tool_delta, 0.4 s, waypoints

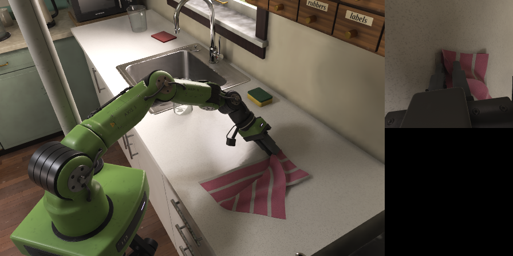R 215 728 779, 63 73 -27, 49 -64 -59, 16. Camera 755, -5 62 79, 100 7 0

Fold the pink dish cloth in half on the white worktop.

R507498482501500499507
